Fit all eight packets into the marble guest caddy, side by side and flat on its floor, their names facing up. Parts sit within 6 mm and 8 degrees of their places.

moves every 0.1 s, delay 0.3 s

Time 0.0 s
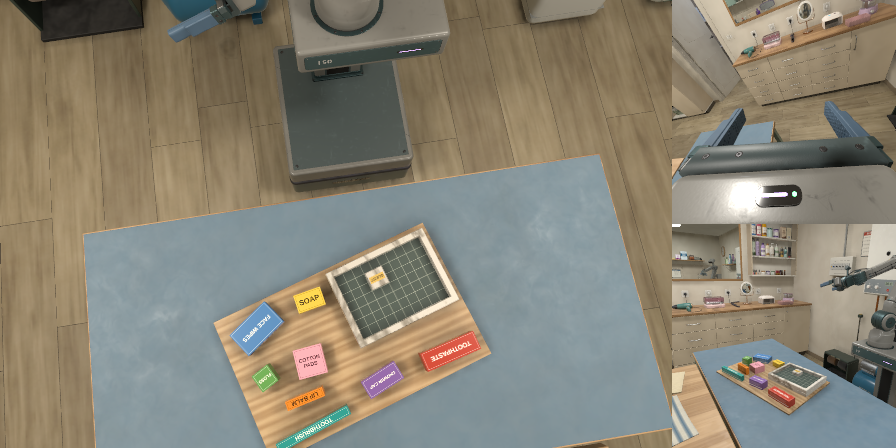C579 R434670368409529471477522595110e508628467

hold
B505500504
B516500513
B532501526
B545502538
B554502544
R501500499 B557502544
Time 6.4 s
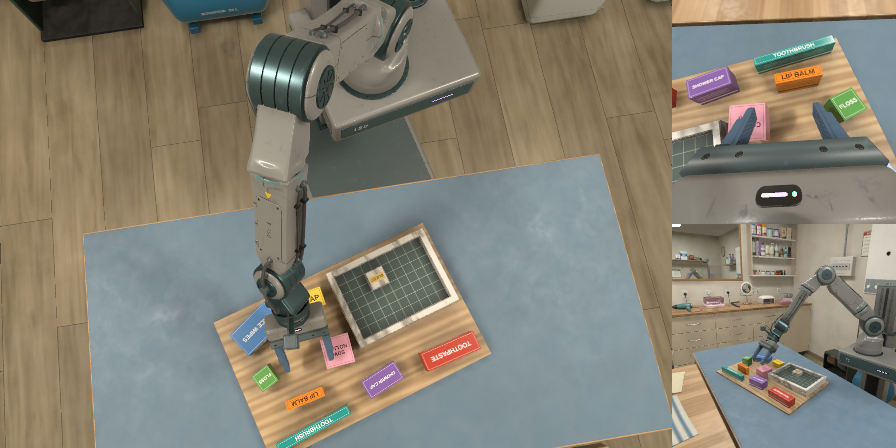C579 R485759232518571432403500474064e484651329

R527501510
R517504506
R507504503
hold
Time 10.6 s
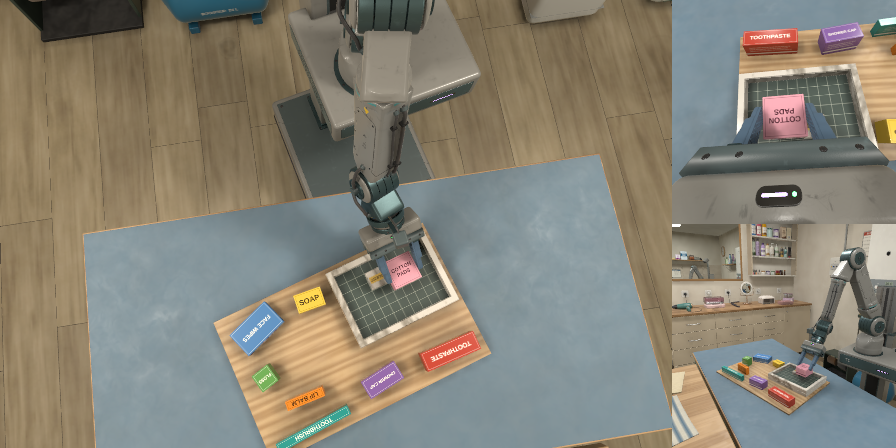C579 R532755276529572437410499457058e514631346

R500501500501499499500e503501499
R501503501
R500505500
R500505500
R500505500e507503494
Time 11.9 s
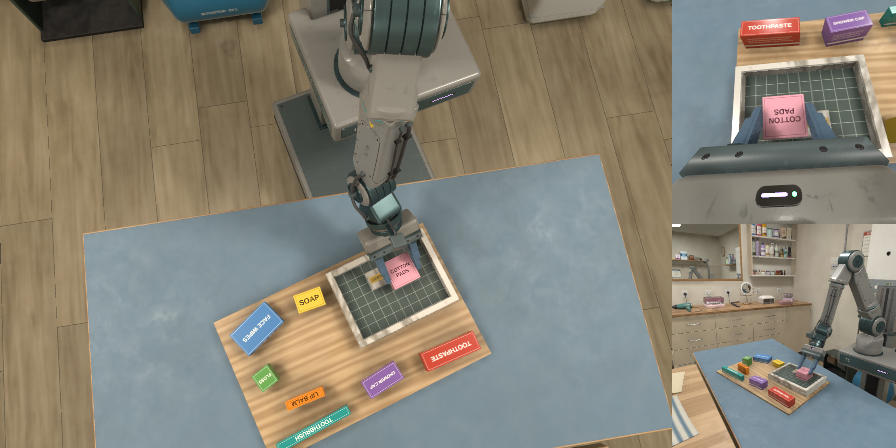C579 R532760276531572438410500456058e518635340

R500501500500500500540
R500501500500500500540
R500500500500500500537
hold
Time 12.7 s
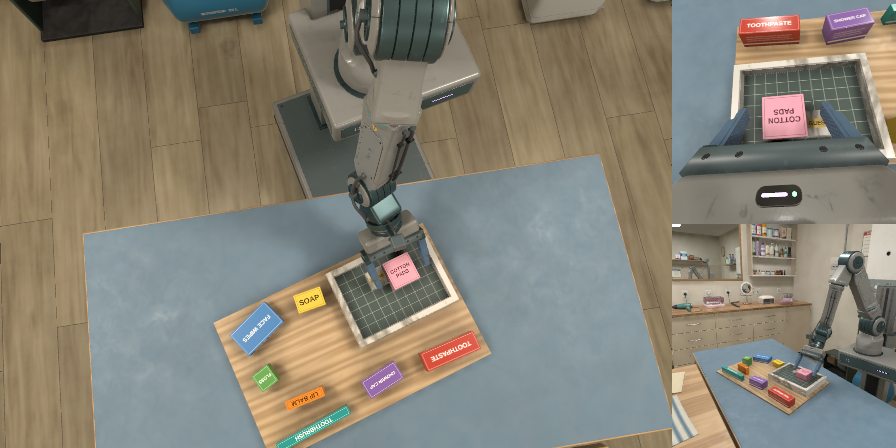C579 R532761276531572438410500456099e520635340

R496473480500499500500
R493480465500498500500
R489493453500497500500
R489505446500497500500
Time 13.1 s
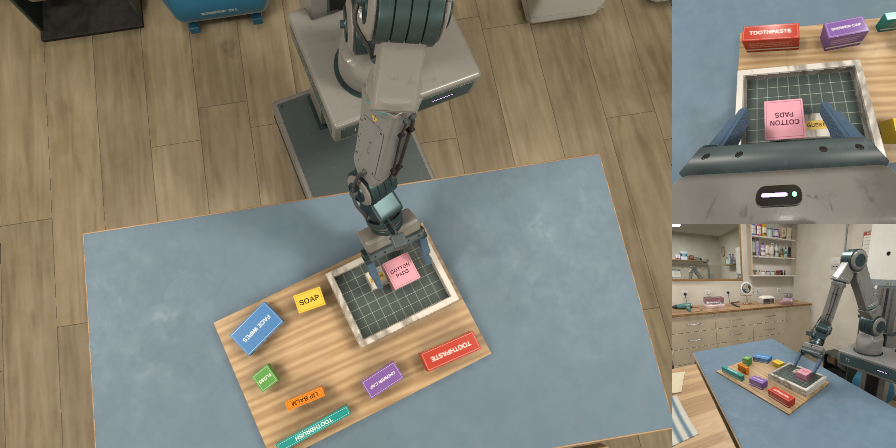C579 R531754274531572438410500456099e517631347

R489510444499497500500
R489511445499497500500
R488511446499497500500
R489511450499497500500
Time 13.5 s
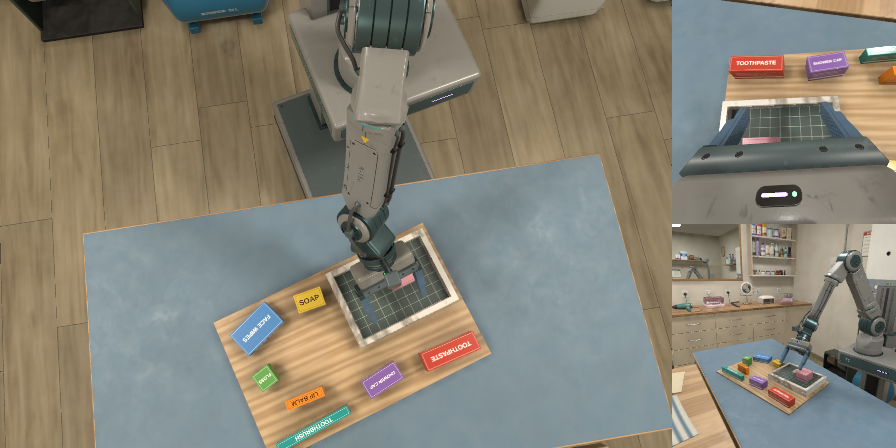C579 R527752253533572439412500452099e512638336

R491511457
R494510468499498500500
R497509480
R499506490
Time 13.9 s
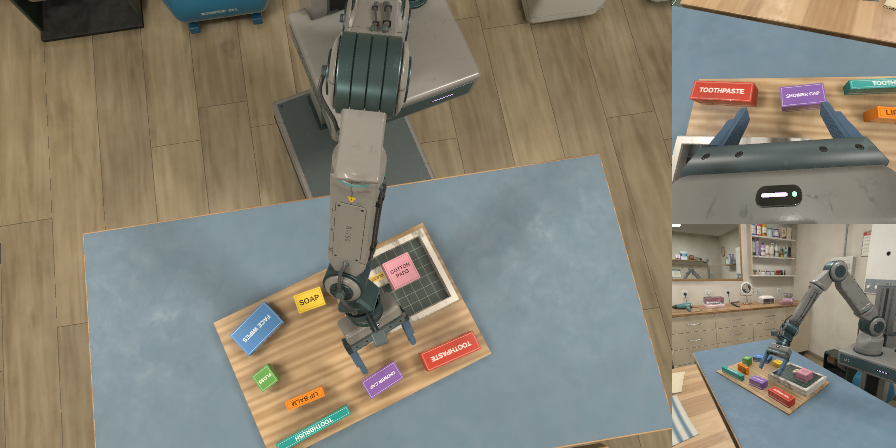C579 R522757231535572440415499448099e508650323

hold
hold
hold
R500501500
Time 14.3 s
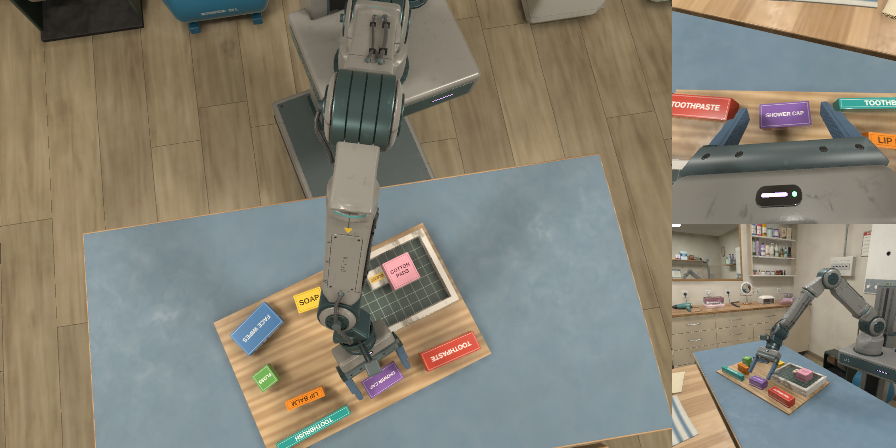C579 R521760223536571440415499447099e507654318

R501503499500500499500
R501505499
R501506499e496504497
R501505499e496504497
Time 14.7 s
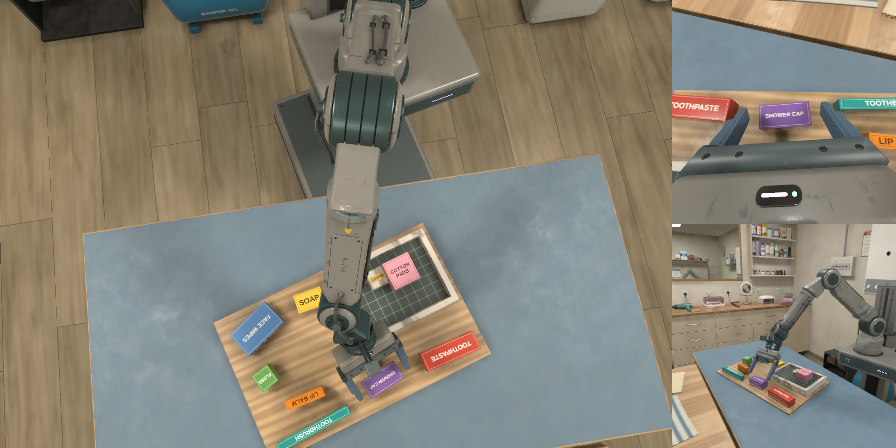C579 R521761223537571440415499447099e507655318

R500505499e498504497
R500506499e499504497
R501506499
R501506499
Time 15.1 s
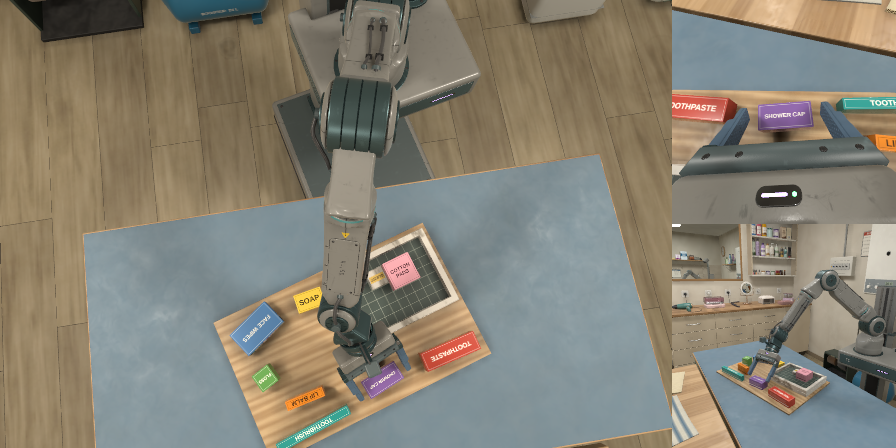C579 R521763223537571440415499447099e506657317

R501505499
hold
hold
R500500500500500500476
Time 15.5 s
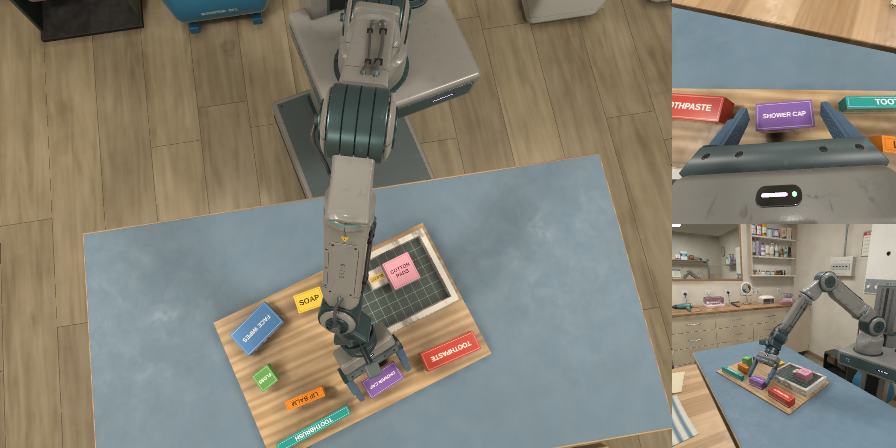C579 R522766222537571440415499447099e506658316

hold
hold
R500494502500502500500
R501485504500503500500
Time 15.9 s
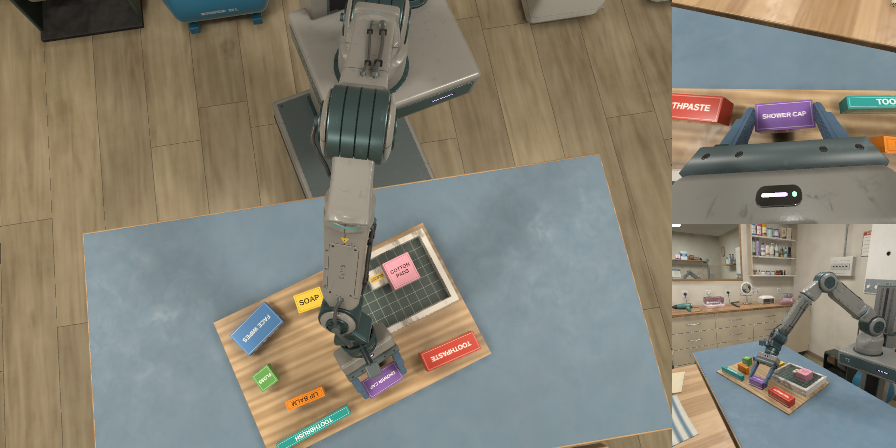C579 R522766222537571440415499447078e506658315

R505478511500509500500
R508479520501517500500e526472522
R510484527501522501500e548472524
R509489528501523501500e562479524
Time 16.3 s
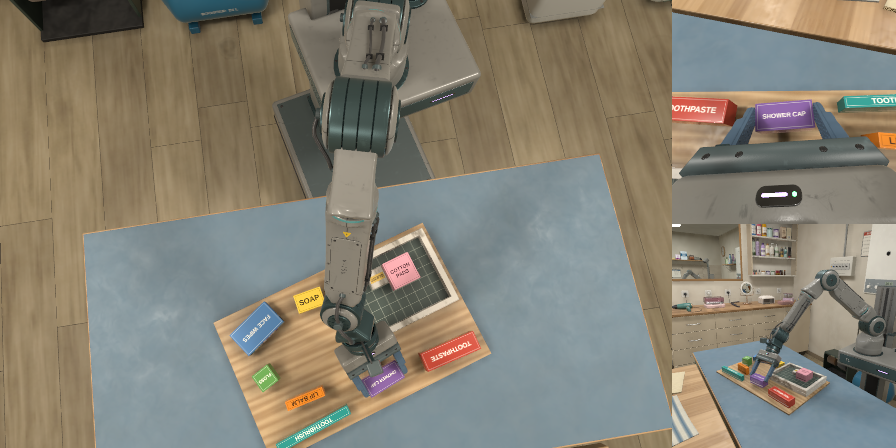C579 R522760224533571437412499453077e507653319

R508492528500524501500e564486524
R507493529500525501500e564490527
R507493531500525501500
R508493532500525501500
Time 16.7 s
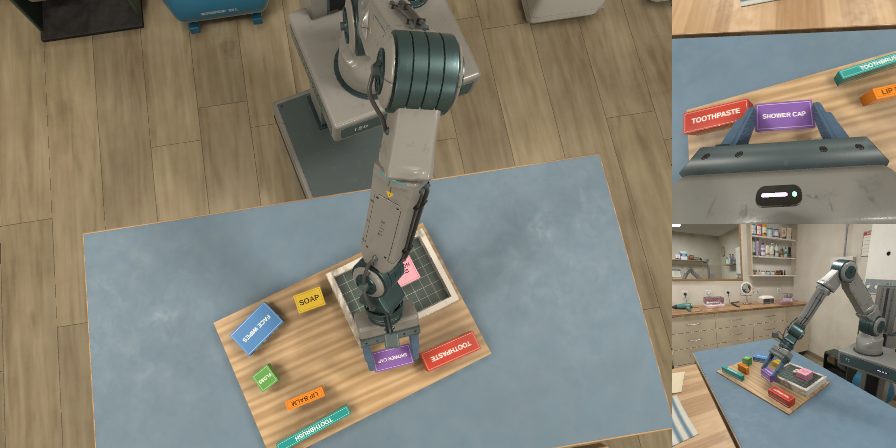C579 R527755236511571431401500484077e530644330

R508493532500526501500
R509493533500527501500
R510492534500528501500
R510492536500528501500
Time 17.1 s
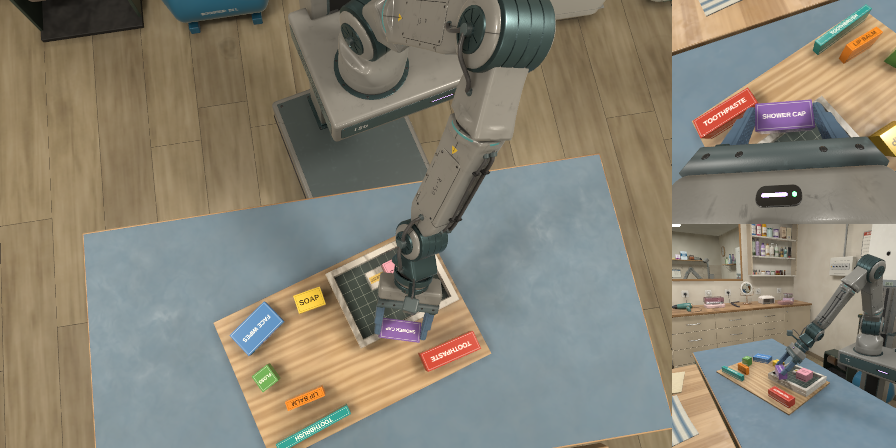C579 R530752250485572432402500521077e557643344

R511492537500528501500
R511492537500528501500
R512492537500528502500
R511495535500527502500e536539533
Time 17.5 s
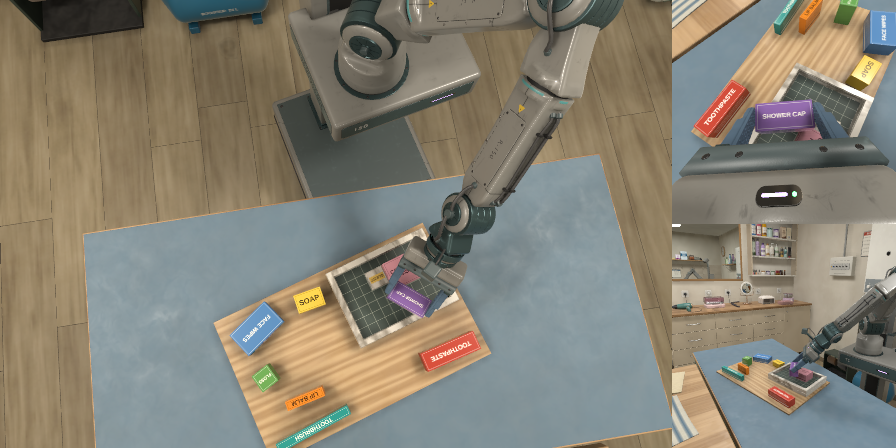C579 R534749265459572444419499558077e583653363

R511500531499524501500e528535525
R508506524500518501500e518526514
R505510514500511501500e511518504
R502509506500505500500e506511500
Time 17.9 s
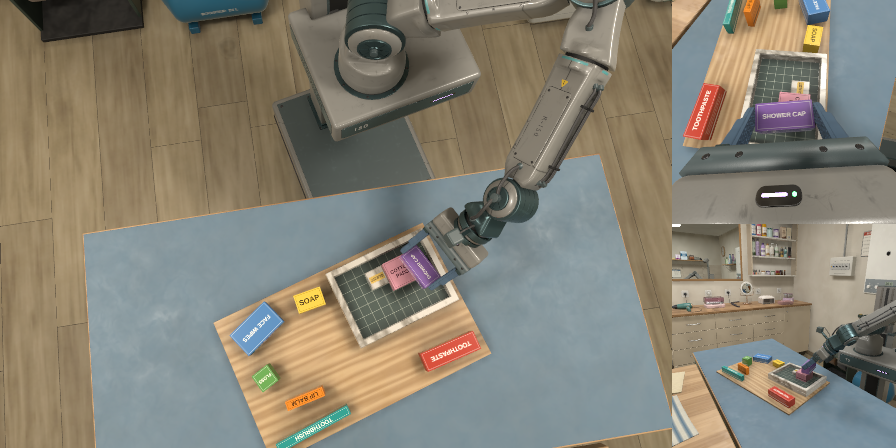C579 R539747281441572463447499585077e598667378

R501505502500502500500e502505499
Re500501499
hold
hold
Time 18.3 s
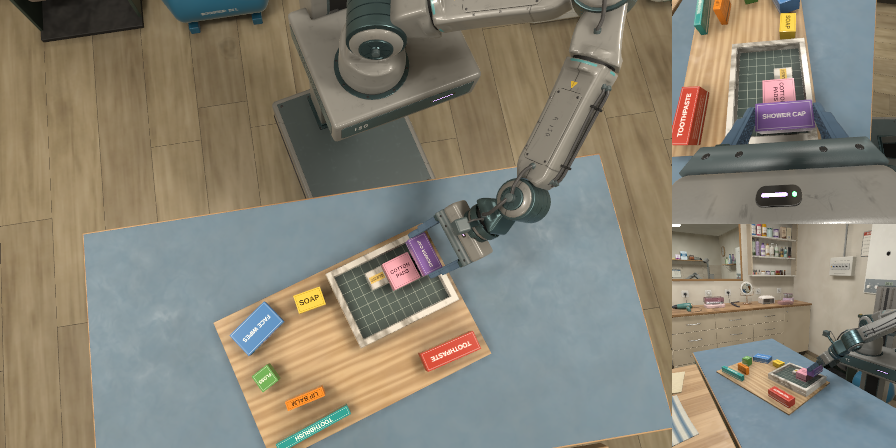C579 R541751285437572470456499590077e601673379

R499501500
R499502499499499500500
R499504499
R500505500499500500500
R499506500
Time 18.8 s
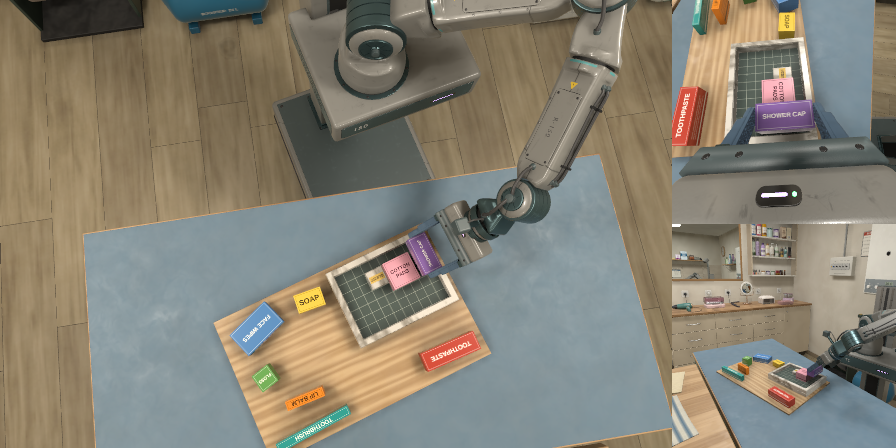C579 R541751285437571470456499590077e601673379

R499506500
R500506500
R500505500
R500505500
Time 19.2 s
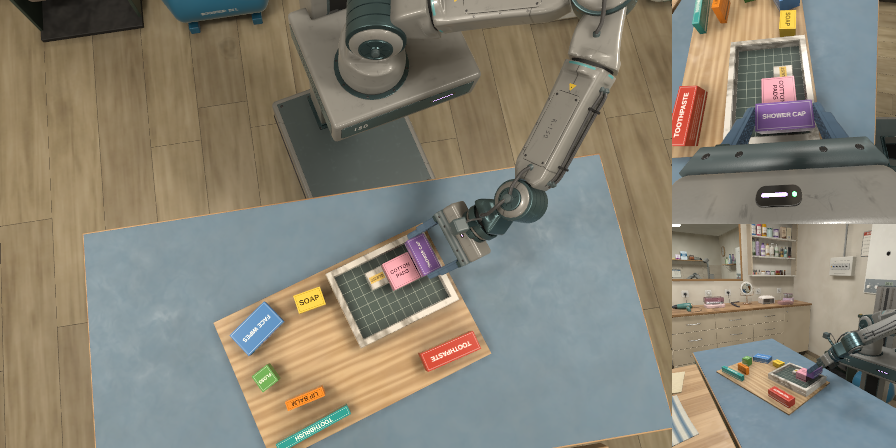C579 R541754285437571469456500590077e602674378

R499506500
R500506500
R500506500
R500505500
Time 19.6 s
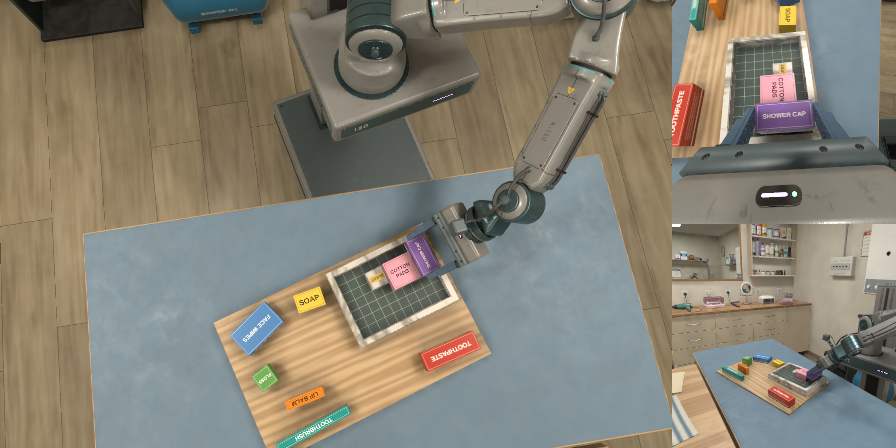C579 R541756285437571469456500590077e602675378

R500505501
R500506501
R500506501
R500505501
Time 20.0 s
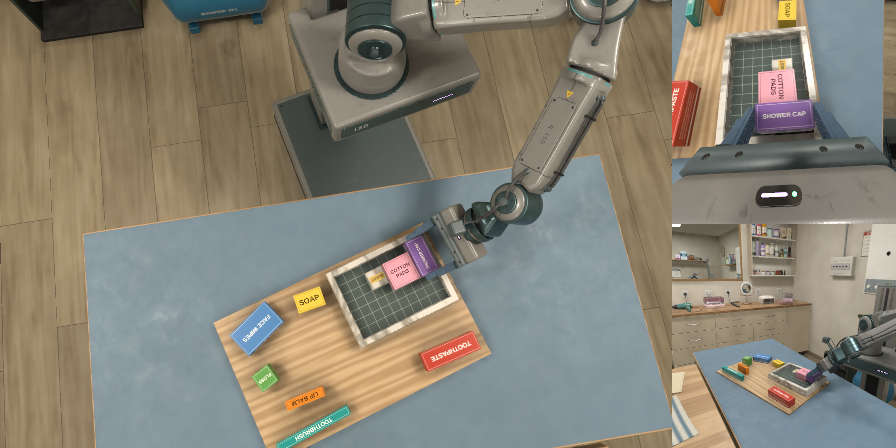C579 R541758285437571469456500590077e602676377

R500504501e502505501
R500503500
hold
hold
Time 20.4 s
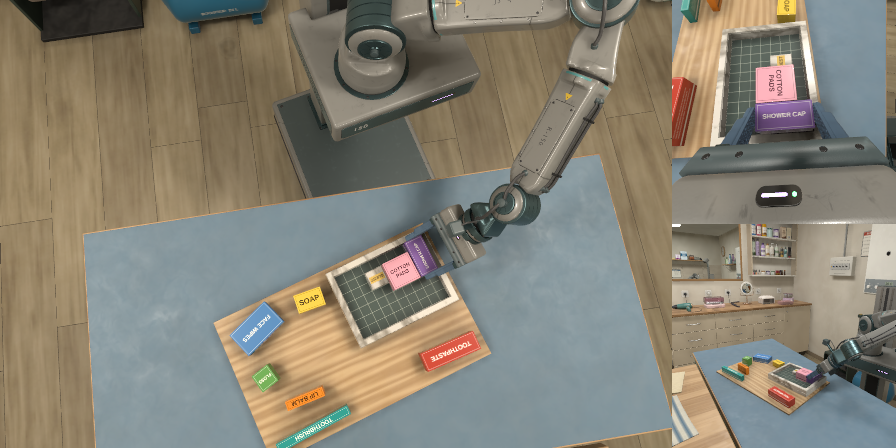C579 R541761285437571469456500590077e603678377

R500500500500500500506
hold
hold
R499495500
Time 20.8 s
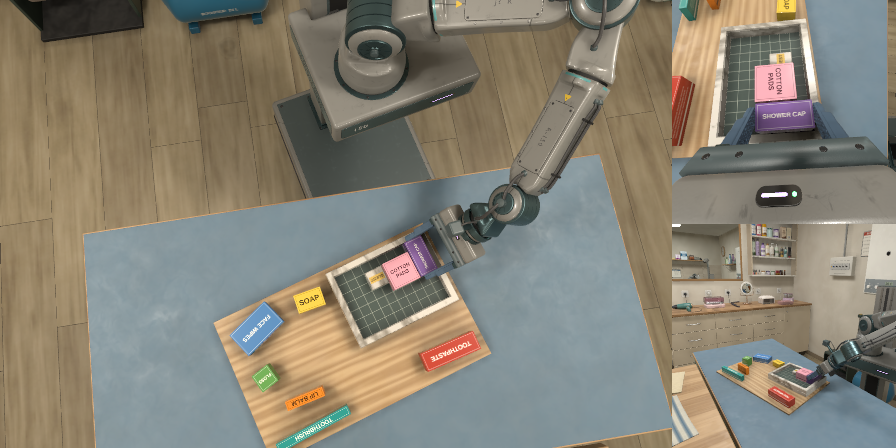C579 R541761285437571469456500590079e603679377

R500486500
R502476495
R504469487
R508475472500501500500e497498486
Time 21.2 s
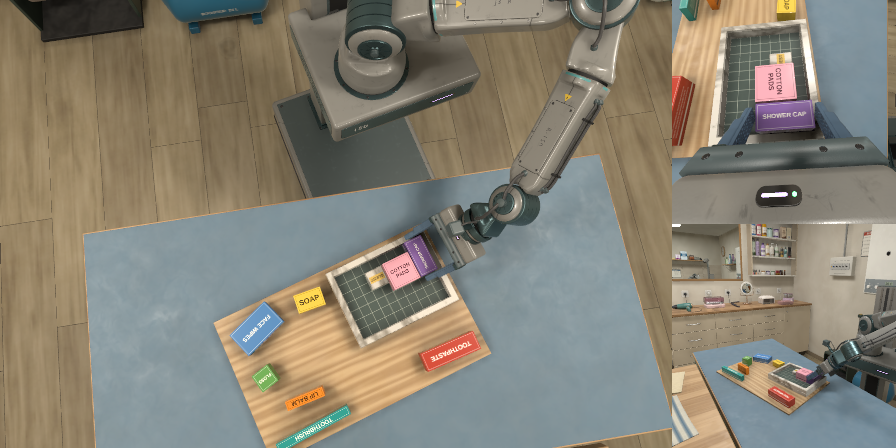C579 R541760285437571469456500590083e603677377

R513491458e500514470
R517505449500502500500e500522460
R517511448e498526456
R516513448499501500500
